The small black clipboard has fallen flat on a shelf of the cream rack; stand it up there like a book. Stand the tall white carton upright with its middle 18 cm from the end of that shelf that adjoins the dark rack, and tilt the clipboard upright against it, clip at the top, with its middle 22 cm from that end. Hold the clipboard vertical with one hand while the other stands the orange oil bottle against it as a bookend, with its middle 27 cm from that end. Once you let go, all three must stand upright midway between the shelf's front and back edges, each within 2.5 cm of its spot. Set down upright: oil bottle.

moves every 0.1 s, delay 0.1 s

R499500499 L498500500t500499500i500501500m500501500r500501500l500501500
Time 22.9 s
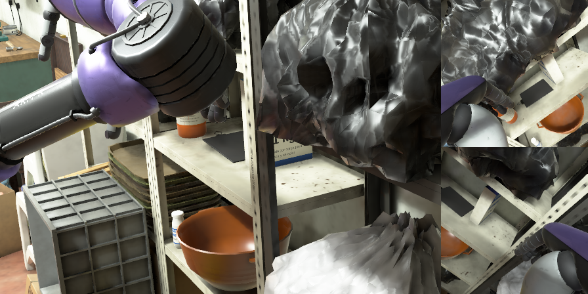C518 R463597594500600500591500542168t526481716i537682718m507683719r478684713l451681680e475541468 L410576695500600501409500458168t526519716i537318718m507317719r478316713l451319680e311530778

L498504498503501501500t500491501i500509501m500509500r500509500l500507504
L497510497507501501500t500487501i500515501m500512500r500512500l500508504
L497519496511502502500t500485501i500513500m500512500r500512500
L496526495515503504500t500487500i500511500m500512500r500512500l500507504
L495530495517504505500t500488500i500511500m500512500r500512500l500506503e534488483
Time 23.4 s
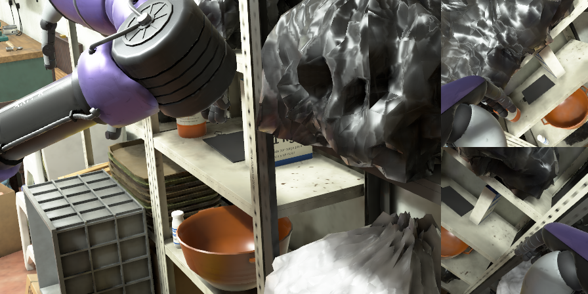C518 R462597594500600500591500542168t526481716i537682718m507683719r478684713l451681680e475542468 L409584695496599516408503461139t527500718i537336719m507333719r478333713l452332687e318526774

L495531494518505504500t500494500i500505500m500511500r500510500l500504502e528478477
L494531494518505504500t500496500i500504500m500505500r500505500l500506502e527474472
L493531494518504504500t500497500m500499500r500503500e527470467
L495531495518504504500t500490500i500505500m500501500r500501500e526466460
L498530497518505504500t499500500i500501500e527468456
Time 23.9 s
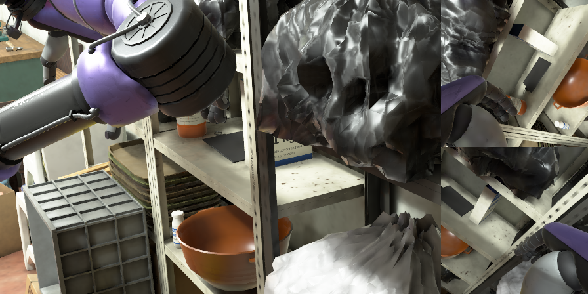C518 R463597594500600499591500542168t526481716i537682718m507683719r478684713l451681680e475541468 L407601696489587548405505469120t527489718i537345719m507342719r478343713l453346692e331508756

L501526498517505504500i500499500e534479459
L503524500517505503500t500505500e535482456
L508521503516505503500e534485455
L512518505516505504500e538496462
L516515507517505504500e541506468
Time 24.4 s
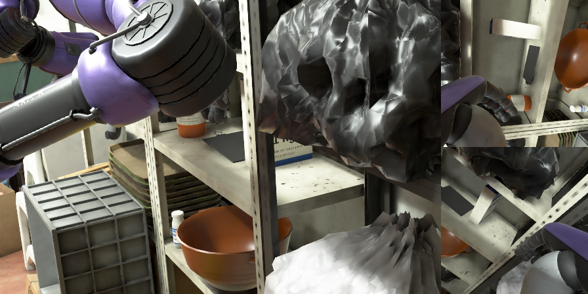C518 R463597594500600499591500542168t526481716i537682718m507683719r478684713l451681680e475541468 L410612699486565575403505478122t526492718i537344719m507344719r478343713l453346692e349495729

L517515509517505503500e541511470
L517515509517506503500e539514471
L518514509517506503500e538515471
L518514509516506503500e536517473
L518514510516507503500
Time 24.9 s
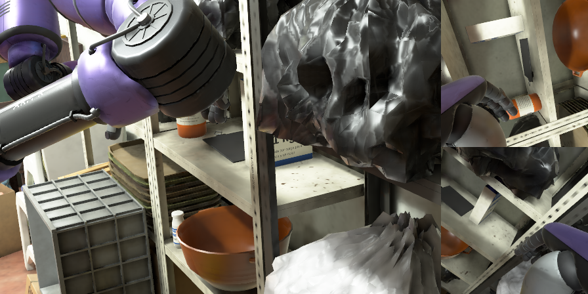C518 R463597594500600500591500542168t526481716i537682718m507683719r478684713l451681680e475541468 L420619707488536593401502486122t526492718i537344719m507344719r478343713l453346692e370500709

R498499500 L518513511513509503500
L519511512509512501500e516518506
L521508512505515500500e505513521
L523508514501516500500e494505528
L526507516499514500500e491509540
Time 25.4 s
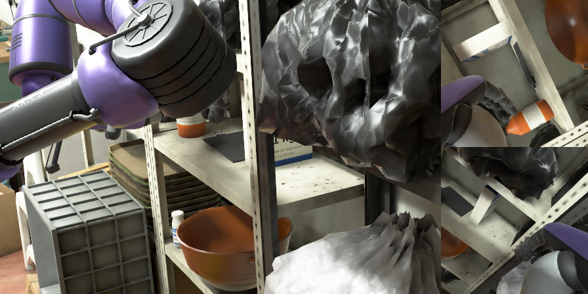C518 R462597594500600500591500542168t526481716i537682718m507683719r478684713l451681680e475542468 L434623714507519598400499507122t526492718i537344719m507344719r478343713l453346692e377506707

L529507516498511500500e493522556
L532509519e497537566
L535510522498503499500e500546563
L537510523e501537544
L537509522e502523524
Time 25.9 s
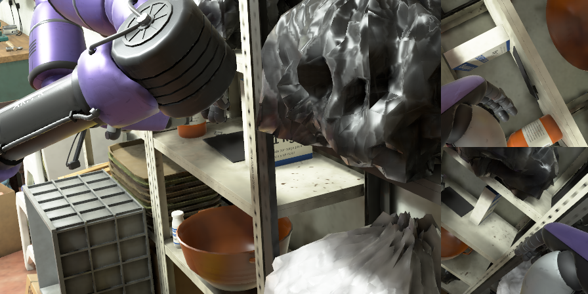C518 R463597595500600500591500542168t526481716i537682718m507683719r478684713l451681680e475542468 L452629725515521597401499516122t526492718i537344719m507344719r478343713l453346692e375520732

L532506518e501515515
L525505513e501518517
L514503509e499518519
L505500505e499514513
hold
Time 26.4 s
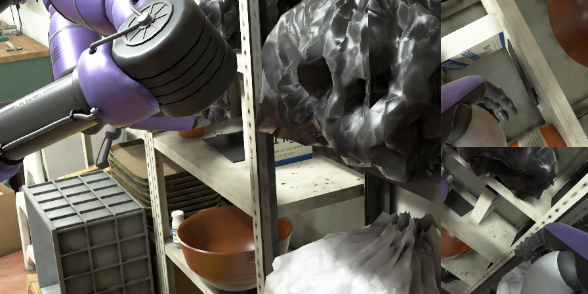C518 R463597595500600500591500542168t526481716i537682718m507683719r478684713l451681680e475541468 L464632732515520597401499516122t526492718i537344719m507344719r478343713l453346692e375525737

hold
hold
hold
L499499500500500500500
L498499500
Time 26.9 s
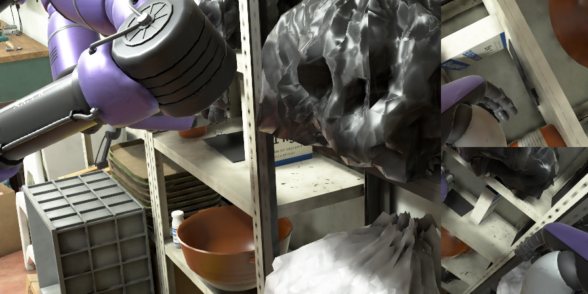C518 R463597594500600500591500542168t526481716i537682718m507683719r478684713l451681680e475541468 L464632732517521596402500517122t526492718i537344719m507344719r478343713l453346692e374525738

hold
L498499500
hold
hold
L501499509t500495500i500505500m500505500r500505500l499498499e498515517
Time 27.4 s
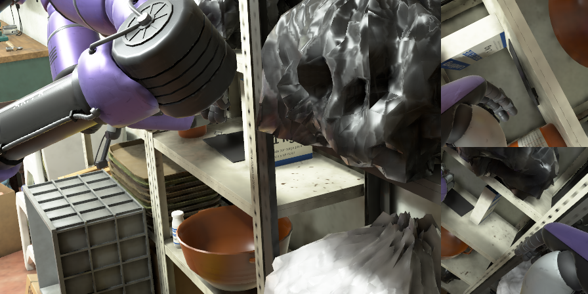C518 R462597594500600500591500542168t526481716i537682718m507683719r478684713l451681680e475541468 L464631732517521596402500517122t526492718i537344719m507344719r478343713l453346692e374525738

L503499520t500492500i500504500m500502500e491525532
L504500529t500497500m500503500r500503500e485533542
L505500530t500493500i500504500m500503500r500501500e481538546
L505499530t500501500i500501500m500502500l499497499e479541545
L505499529e479541541
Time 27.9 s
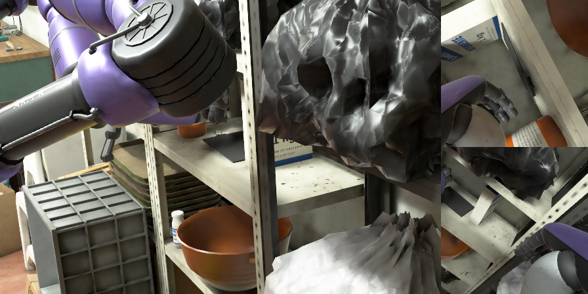C518 R462597594500600500591500542168t526481716i537682718m507683719r478684713l451681680e475542468 L466631746516521596401499516108t527484718i536350719m507349719r478347713l454351693e364539758

L504499526l499497499e481538534
L503499521l499497499e485533526
L501499511l499496499e493521514
hold
hold
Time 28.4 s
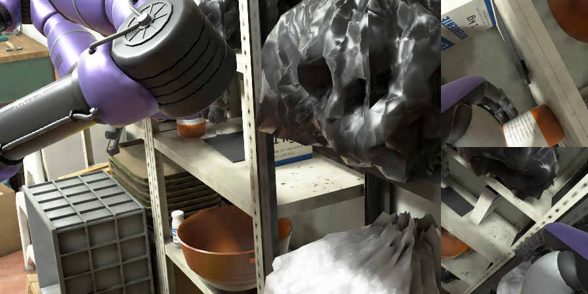C518 R462597594500600500591500542168t526481716i537682718m507683719r478684713l451681680e475541468 L468631755517521596401500517112t526487718i537349719m507349719r478348713l454353694e355549770

hold
hold
Ll499496499
hold
L499499498l499496499
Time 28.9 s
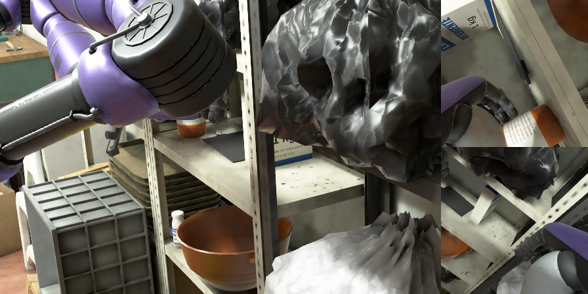C518 R462597594500600500591500542168t526481716i537682718m507683719r478684713l451681680e475541468 L468631755517521596402500517112t526487718i537349719m507349719r478348713l454351693e355550769

Ll499495499
hold
Ll499495498
Ll499497499
Lt500491500i500508500m500508500r500508500l499505499
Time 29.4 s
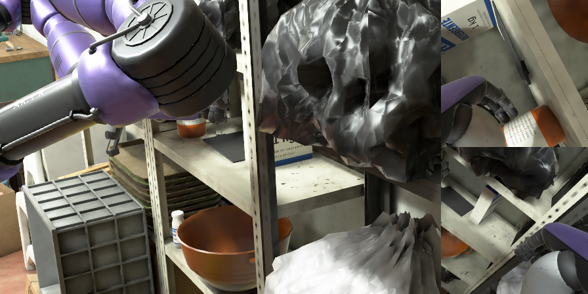C518 R462597594500600500591500542168t526481716i537682718m507683719r478684713l451681680e475541468 L468631754517521596402500517112t526487718i537349719m507349719r478348713l452345691e356550769

Lt500488500i500512500m500512500r500512500l500512500
Lt500489500i500512500m500512500r500512500l500511500
Lt500490500i500512500m500512500r500512500l500511500
Lt500491500i500511500m500511500r500512500l500511500
Lt500499500i500499500m500498500r500504500l500503500
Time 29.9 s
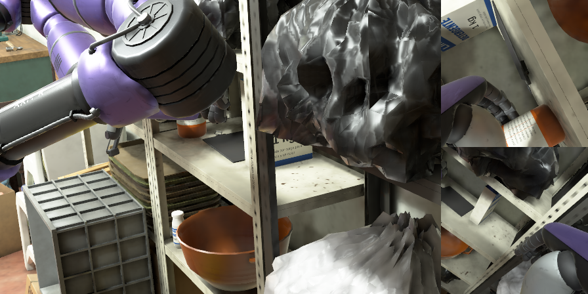C518 R462597594500600500591500542168t526481716i537682718m507683719r478684713l451681680e475541468 L468632754517521596402500517080t527474718i536368720m507368719r478367713l452364691e356550769

L499499499t500490498i500501499m500497499
Lt501477496i500508498m500501498
Lt502470495i500513498m500506498r500502499
Lt502474496i500514498r500505499
Lt502470495i499520497m500511499l500506500
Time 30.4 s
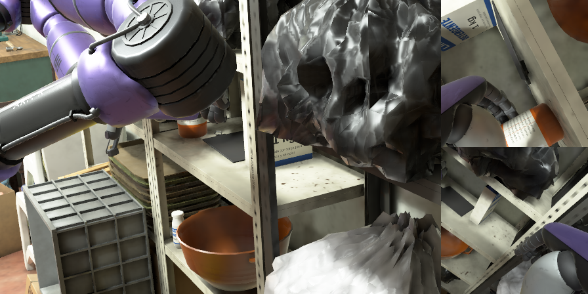C518 R462597594500600500591500542168t526481716i537682718m507683719r478684713l451681680e475541468 L468632754517521596402500517077t527469717i537366719m507365718r478366713l452363691e355550769

hold
L499498499t502469495
Li500518497r500505499
L500492499
L503483500
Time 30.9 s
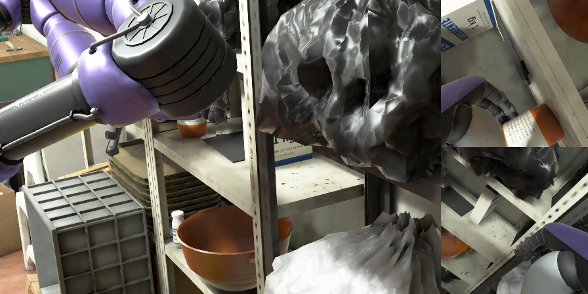C518 R463597594500600500591500542168t526481716i537682718m507683719r478684713l451681680e475541468 L468631754517521596402499517077t529470717i537367719m507367719r478368712l452369691e355549769

L511479500500502499500
L521481498500505499500t497469494i499519497e498508505
L530486498500508499500e498517508
L537492500500511499500
L539495502500515499500t496468494
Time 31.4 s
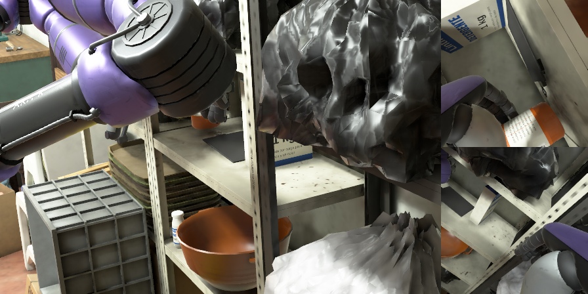C518 R463597594500600500591500542168t526481716i537682718m507683719r478684713l451681680e475542468 L482625755526521594404499526076t530470717i537367719m507368719r478369712l452369691e353551771

L537496503500518499500e486510512
L533496504500519498500e482511515
L531498505499519498500t499468494i499518497e481517517
L524504505498517499500e484531518
L514510504499512499500e492535514
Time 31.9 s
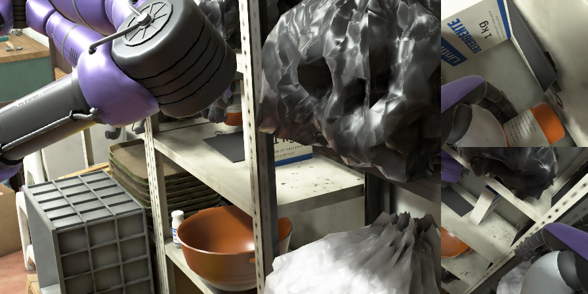C518 R463597594500600500591500542168t526481716i537682718m507683719r478684713l451681680e475541468 L502626757550521584414498552076t530470717i536367719m507368719r478369712l452369691e345556778

L505513501499507498500e498528509
L500510499e504520503
L498506498500502498500e505514501
Le508509498
hold
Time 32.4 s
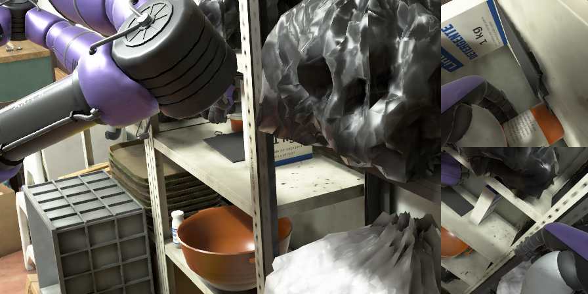C518 R462597594500600500591500542168t526481716i537682718m507683719r478684713l451681680e475542468 L504631757556521581418500557076t529470717i536367719m507368719r478368712l452369691e343563781

hold
hold
R498500504501504498500t500508501i500492501m500492500r500492500l500494503 L499501500t500484498i500509499m500505499r500502500
R498501509502508495500t500511501i500488501m500488500r500488500l500491505 Lt501500500i500501500m500501500r500501500
R498503515502511493500t500513501i500487500m500488500r500488500l500494503 Lt501501500i500499500m500499500r500499500l500498500
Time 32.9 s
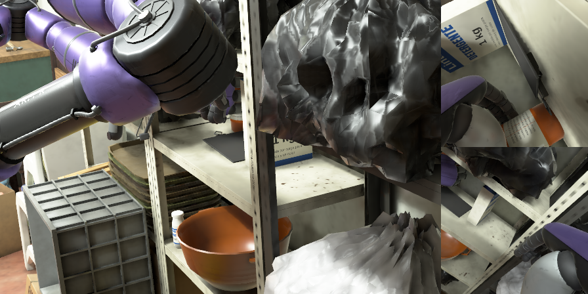C518 R463597596503600502593497536158t526490717i537673720m507675719r478676713l451675683e475539471 L505631757556521581418499557078t528471718i536366719m507367719r478367713l452369691e343563780

R497504519502513491500t500513500i500489500m500488500r500488500l501495503e502477542 Lt501502500i500497500m500498500r500498500l500497500
R497505520502515490500t500512500i500488500m500488500r500488500l501494503e492461545 Lt501503500i500496500m500497500r500496500l500495500
R497504520502515489500t500512500i500488500m500488500r500488500l500493503e484452547 Lt500508500i500492500m500493500r500491500l500489500
R497503520503515489500t500510500i500490500m500488500r500489500l500490504e479451551 Lt499515500i500485500m500485500r501483500l500480500
R498504520503515489500t500508500i500498500m500498500r500494500l500491504e474452555 L497498497500501500500t498515500i500486500m500483500r501483500l501484500
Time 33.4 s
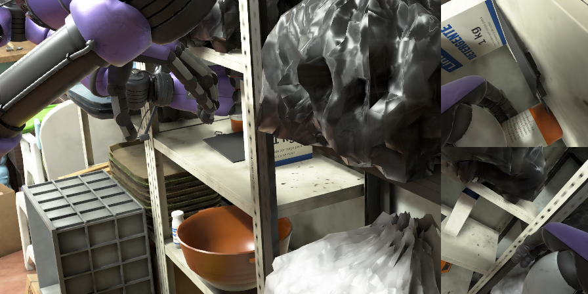C518 R464601606520598504597479508118t526509718i537653719m507655719r478656713l451664688e468516495 L505631757556521581418500557099t528481718i536355719m507356719r478355713l452353692e343563781

R498505520503515490500t500501500i500498500m500498500l500492503e473460560 L491498489500502500500m500489500r500490500
R498504520503515490500t500505500i500496500m500497500r500498500e481477563 L484496481t499504500m500496500l500497499
R497503520503515489500t501516500i500490500m500493500e484485565 L479493474500502500500l499496499
R498505519502514490500t500502500i500499500m500499500r500499500e475482564 L478494471500502500500
R499506520503513491500t499494500i500503500m500501500l500502499e468481558 L477494472498502499500
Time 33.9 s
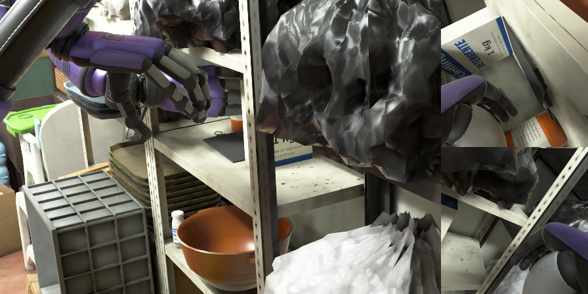C518 R465604617538592501590463478100t527522718i537646720m507650719r478652713l452653692e451499527 L497630746559521578420500561118t526491718i536347719m507346719r478345713l452341690e340562782

R499506520505512491500t499491500e469486552 L476495475496502499500
R500506518508510491500t500496500e481497543 L475496477491502498500
R502506516510508492500i500501500l499503499e495507534 L474495478487502497500
R503508515512505494500l499503499e505512524 L473496479484502496500
R504509515513503494500 L473497480483503495500
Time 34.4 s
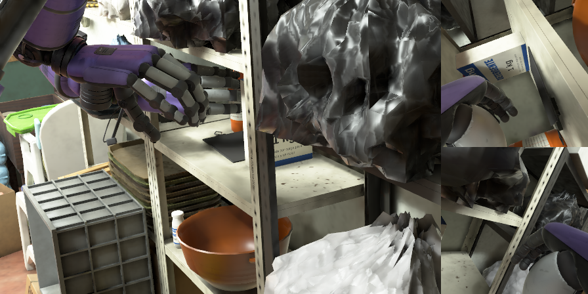C518 R467607627552585507578456455112t526513718i537651720m507651719r478652713l453649693e439495548 L484628733564531570424517563118t526491718i536347719m507346719r478345713l452341690e330566786

R504510513515501494500l499503499 L473498481483503495500
R504510512517500494500 L472498482483503495500e481522508
R505511511518499494500l499503499 L473498482483503494500e480520508
R505511511517499495500 L473498481483503494500
R505511512517499495500 L472500482483502495500
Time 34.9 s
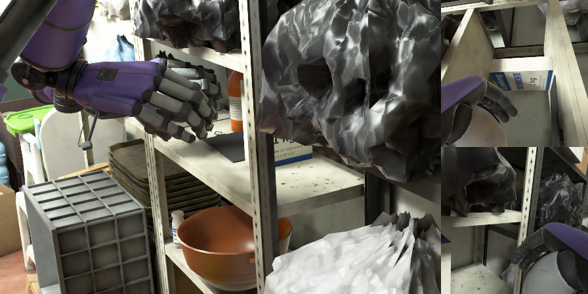C518 R471613636560573532573465442112t526513718i537651720m507651719r478652713l454645694e442500554 L471628721573544553431545557118t526491718i536347719m507346719r478345713l452341690e314578792

R505511513517500495500l499506498 L474499483483502496500
R506512512517500494500e523530514 L479499484483503497500
R506512513517500494500e531540513 L484500486483503499500
R506513513518500495500l498507498e533544512 L493501490483502503500e493503501
R507514513518500494500e531545513 L500501493484502505500e498497500
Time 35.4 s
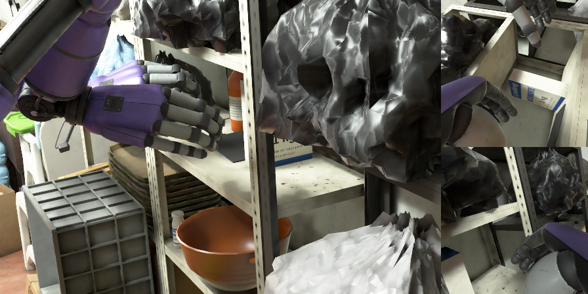C518 R475618645566552554571480433112t526513718i537651720m507651719r478652713l454645694e452514561 L461629712576556533435564541119t527491718i536347719m507346719r478345713l452341690e303586794

R507513513518500494500e533551511 L505500495484503506500e500495500
R506514513518499494500e532553509 L506502497483503508500
R508513514518499494500e526551509 L509500499483502508500
R509514515517499494500e518543511 L509500498483502508500
R514512518513500496500e515536507 L508501498484503507500
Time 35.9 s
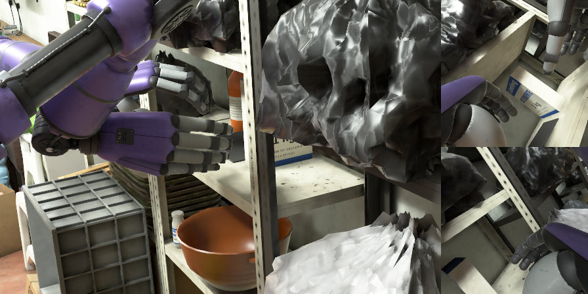C518 R480624654569525568571496429112t526513718i537651720m507651719r478652713l454645694e463537569 L465632709568573509427564524119t527491718i536347719m507346719r478345713l452341690e301581794

R520508521509500497500e516533500 L508500498484502506500
R526506523504500499500e518530492 L506500499486502505500
R530506523e514522491 L505500499490501504500
R527503519500499500500 L502498500495500501500
R518501514 L499498499
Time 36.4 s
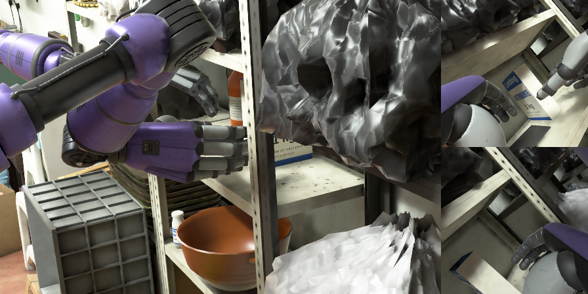C518 R494627667571517569570500428112t526513718i537651720m507651719r478652713l454645694e469549570 L469634707560580490422561513119t527491718i536347719m507346719r478345713l452341690e301579794

R508499507
R502499501
hold
hold
hold
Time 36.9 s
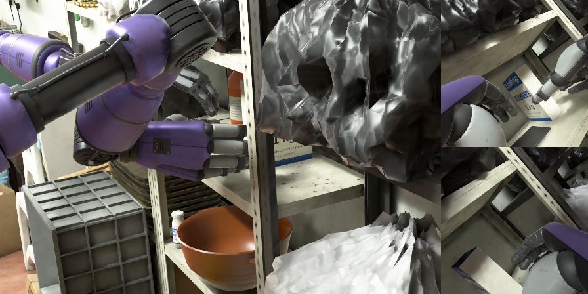C518 R496628669570517570571500429112t526513718i537651720m507651719r478652713l454645694e469549569 L469633707561579491422562513119t527491718i536347719m507346719r478345713l452341690e300580794

hold
hold
R498498499
hold
hold
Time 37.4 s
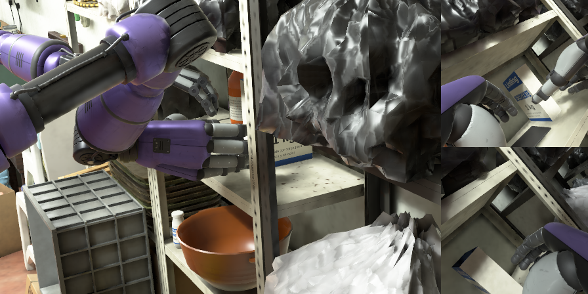C518 R496627669570518570571500429112t526513718i537651720m507651719r478652713l454645694e469549569 L468633707561579491422562513119t527491718i536347719m507346719r478345713l452341690e300580794

hold
Li500499500
Lt523488502i501485498m500495501r500499500
Lt570451493i504460491m500469502r499484500l498496499
Lt593409466i507432473m500428489r497457495l492482492
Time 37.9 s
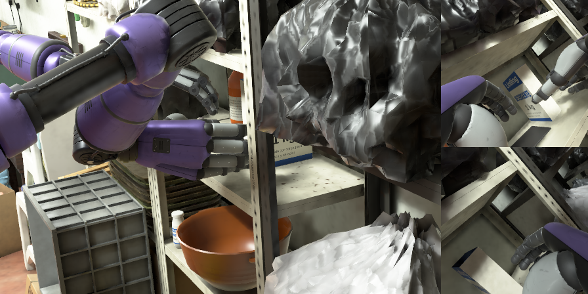C518 R496627669570517569571500429112t526513718i537651720m507651719r478652713l454645694e469549569 L468633707561579491422562513117t562473719i538326716m507333722r478340713l451340690e300580794

Lt565380434i508432463m501416473r494428477l485461477
Lt496380422i506451464m501436467r493429463l482452465
Lt472425448i503478480m501469478r495455469l487463468
L499500499500500501500t476469478i501492491m500487488r498483485
L499500499t492497501i495513514m500506505r500498498
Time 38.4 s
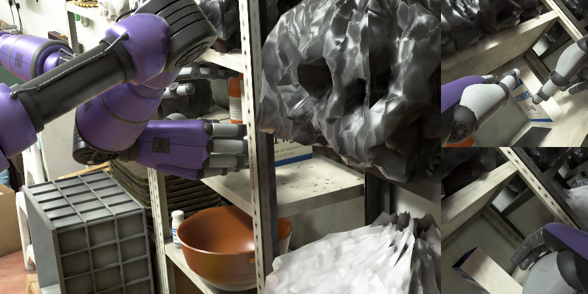C518 R496627669570517569571500429112t526513718i537651720m507651719r478652713l454645694e469549569 L468633707561579491422562512050t604321630i546251672m508239686r469250675l432290656e300581794

Lt497521516i484561544m498559530r501533523l499506505
Lt486546523i483617550m500647513r506622530l507563528
Lt467566514i491635525m503659448r511666470l522624500
Lt446574494i499588502m504598418r511622411l527622441
Lt459552488i502534495m503530446r505545427l511563424
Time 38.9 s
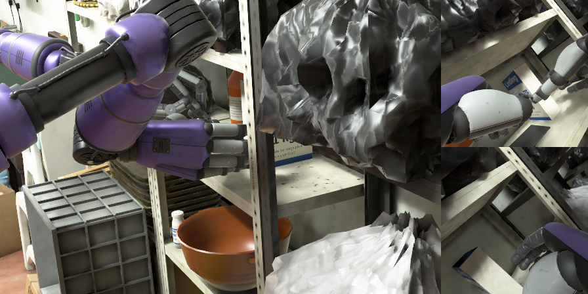C518 R496627669570517569571500429112t526513718i537651720m507651719r478652713l454645694e469549569 L468633707560579491421561513000t563393651i528402722m510418653r481426650l451422651e301579794

Lt478526493i500506499m501505484
Lt490506496i501506498m500501496r500500491l504501490
R500499500t500503500i500497500m500497500r500497500l498509497 Lt494504497m500501496r500499492l501500496
R508499505500502500500t500511500i500489500m500489500r500489500l498500497 Li500502500m500501496l501499497
R518500510500504500500t500507500i500497500m500498500r500494500l498503497e507518500 Lm500501496
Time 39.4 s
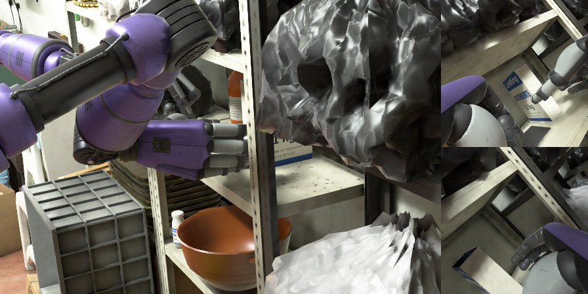C518 R498627670570517569570500428103t526517718i537646720m507647719r478647713l453648693e469549569 L468633707561579491422561512000t537422641i529412719m510424634r482430616l461433605e301580794

R527501514500505500500t500501500i500499500m500499500r500499500l499506498e508522500 Lm500500496
R531501515501505500500t500499500i500499500m500499500r500497500l499501499e508525501 Li500503499
R532500517501504499500t500512499i500491499m500494499l500494500e508527501
R531499516500504500500t500502500i500498500m500498500r500498500l500499500e510535500 Li500503499
R526501513500503500500t500505500i500497500m500498500r500499500l500498500e509532499 Li500503499
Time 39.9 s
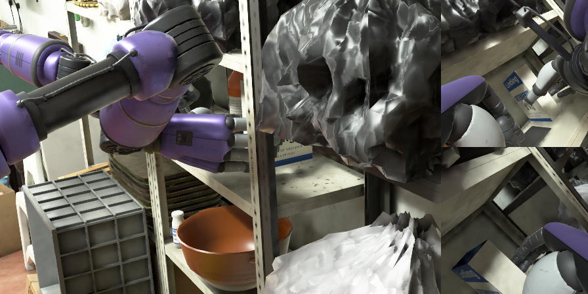C518 R515628679577518561562499421088t527527717i537639719m507642719r478642713l452647691e472561571 L468633707561579491422561512000t537423641i530414718m510424630r482430616l461432604e301580794

R521500509501502499500t500497500i500501500m500498500e506528501
R510499505m500498500e504518500 Li500501500
R502499501e503511499
Re503508498
hold
